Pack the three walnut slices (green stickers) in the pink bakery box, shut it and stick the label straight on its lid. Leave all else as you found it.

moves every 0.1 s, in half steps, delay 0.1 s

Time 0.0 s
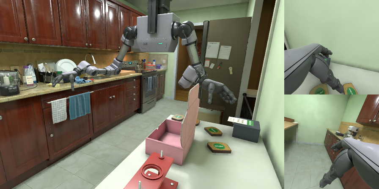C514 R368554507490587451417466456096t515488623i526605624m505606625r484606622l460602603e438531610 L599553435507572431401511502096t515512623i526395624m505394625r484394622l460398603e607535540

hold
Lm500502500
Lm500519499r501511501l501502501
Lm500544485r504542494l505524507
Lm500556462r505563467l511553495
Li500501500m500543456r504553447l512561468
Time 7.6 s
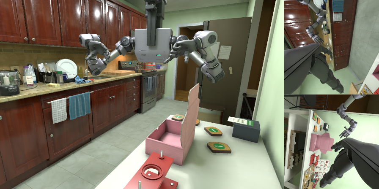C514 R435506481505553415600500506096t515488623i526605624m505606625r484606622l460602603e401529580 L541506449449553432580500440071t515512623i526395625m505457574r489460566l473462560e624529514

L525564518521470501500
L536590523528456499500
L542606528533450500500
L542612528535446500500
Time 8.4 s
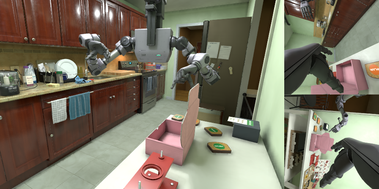C514 R435506481505553415600500506096t515488623i526605624m505606625r484606622l460602603e401529580 L559549460495583445599512509071t515512623i526395625m505457574r489460566l473462560e628543549

L567602508531460499500
L586588493524476498500
L602566472517494497500
L609542459510510498500
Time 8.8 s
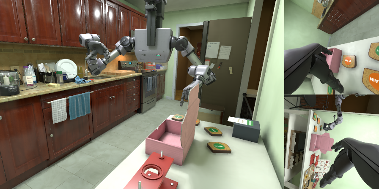C514 R435506481505553415600500506096t515488623i526605624m505606625r484606622l460602603e401529580 L576571461508593464594506535071t515512623i526395625m505457574r489460566l473462560e640532552

L607524444504522498500
L602516428501526499500
L571512415500524500500
L522512409499518501500
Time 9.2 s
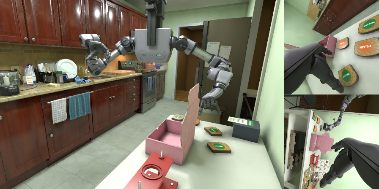C514 R435506481505553415600500506096t515488623i526605624m505606625r484606622l460602603e401529580 L600576447504594466598503520071t515512623i526395625m505457574r489460566l473462560e646519540

L484516400499514501500
L462516391501510499500
L452516387501508499500
L448514389500508497500
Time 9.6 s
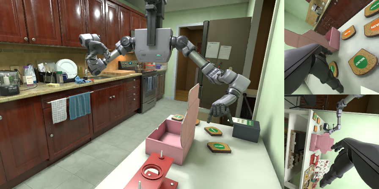C514 R435506481505553415600500506096t515488623i526605624m505606625r484606622l460602603e401529580 L596579424499594466599505510071t515512623i526395625m505457574r489460566l473462560e619536517

L454518403500508497500
L468528440
L483536474500502497500
L491526495
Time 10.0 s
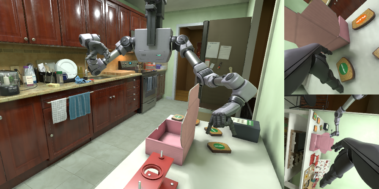C514 R435506481505553415600500506096t515488623i526605624m505606625r484606622l460602603e401529580 L589583407497594466600505506071t515512623i526395625m505457574r489460566l473462560e602532501

hold
L500500500
hold
L500504500
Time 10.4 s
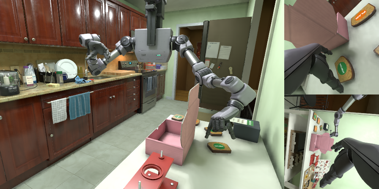C514 R435506481505553415600500506096t515488623i526605624m505606625r484606622l460602603e401529580 L588587407498594466600504505071t515512623i526395625m505457574r489460566l473462560e600531500

L499518499500502500500
L497530497
L497534497500502500500
L499534499500502500500
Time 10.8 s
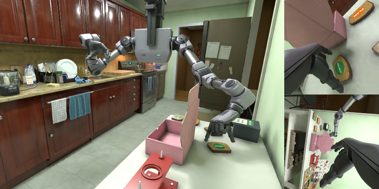C514 R435506481505553415600500506096t515488623i526605624m505606625r484606622l460602603e401529580 L588592406498594466600504504071t515512623i526395625m505457574r489460566l473462560e597529497

L501532499
L501524499
L499512499
hold
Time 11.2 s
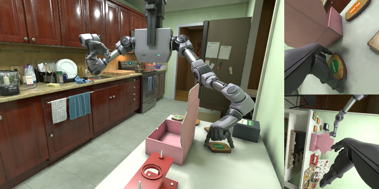C514 R435506481505553415600500506096t515488623i526605624m505606625r484606622l460602603e401529580 L588597406497594466600504504071t515512623i526395625m505457574r489460566l473462560e595525493

hold
L501500501t500499500i500501500
Lt500496501i500504501
Lt500496501i500505501
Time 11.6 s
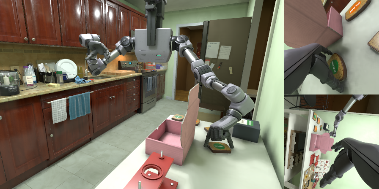C514 R435506481505553415600500506096t515488623i526605624m505606625r484606622l460602603e401529580 L588598406497594466600504504069t515511623i526397625m505457574r489460566l473462560e595526494

Lt500493501i499507501
Lt500493500i499506500
Lt500494500i500505500
Lt500498500i500501500
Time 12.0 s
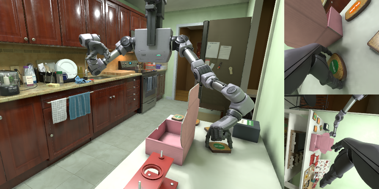C514 R435506481505553415600500506096t515488623i526605624m505606625r484606622l460602603e401529580 L588598406497594466600504504059t515504624i525403625m505457574r489460566l473462560e595526494

Lt500495502i500506502m500500499r500500498l500500499
Lt500491502i499509502m500500497r500500497l500500497
hold
Lt500491501m500500497r500500497
